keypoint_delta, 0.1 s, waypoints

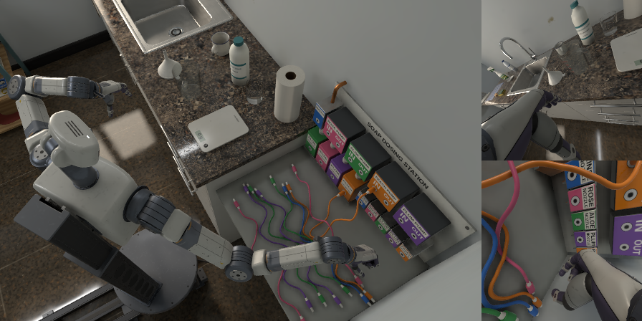R 385 1292 292, 36 78 -50, 78 4 63, 16, tips 15 25 124, 15 69 125, 7 43 75, -10 40 67, -21 40 59. L -526 1104 903, 0 100 0, -47 0 -88, 96, tips 15 12 123, 21 -106 124, 4 -106 125, -13 -107 122, -28 -104 102. Base. Camera 1375, -4 87 50, 100 4 0

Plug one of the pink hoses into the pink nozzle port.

R481539490500495494504493490t500500500i500500500m500500499r500500499l500500500 L500500500 B500500500
